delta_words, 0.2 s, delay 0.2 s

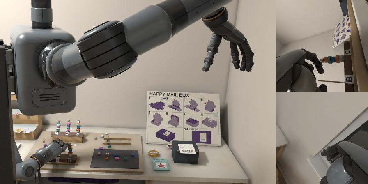R 252 176 893, 0 100 0, 92 0 40, 96, tips 17 -13 122, 29 106 123, 6 107 125, -18 107 121. L -341 689 1379, -2 10 99, -83 55 -8, 13, tips 18 -26 107, 26 -67 109, 6 -44 74, -13 -40 66. Base. Camera 782, 1 28 96, 100 -5 0

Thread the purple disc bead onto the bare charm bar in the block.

R right 0t500500500 L right 23 up 53 away 5 tipnear 7 ccw 3 tipright 2 open 5t500503500i500497500r500500500 B500500500
